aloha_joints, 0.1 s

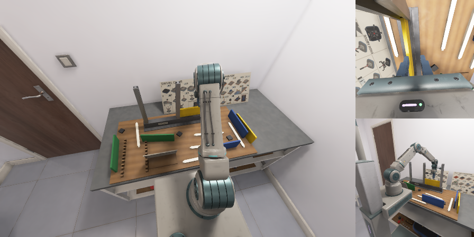R joints 8 49 -13 78 11 55 67, 649 -166 224, -1 0 -100, -100 0 1, 28. Torso joints 607. Base. Head -11 49. Camera 1 135 855, 64 -13 -76, -20 -98 0
[0.141, 0.848, -0.219, 1.363, 0.196, 0.957, 1.166, 0.25, 0.607, 0.000, 0.000, 0.000, -0.199, 0.859]

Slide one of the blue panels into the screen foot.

[0.179, 0.736, -0.227, 1.528, 0.189, 0.905, 1.100, 0.32, 0.607, 0.000, 0.000, 0.000, -0.197, 0.859]
